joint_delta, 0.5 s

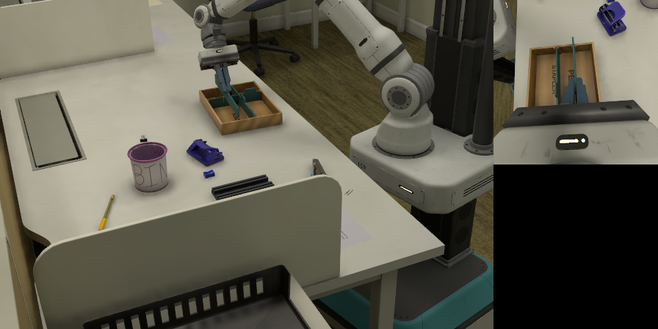R joints 69 40 83 25 90 33, 329 -436 84, 21 62 -75, 94 -33 0, 3. Torso joints 311. Base. Camera 1336 1058 870, -50 -70 -50, -80 60 -5

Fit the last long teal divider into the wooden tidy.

R502515505510495488497 B500500500
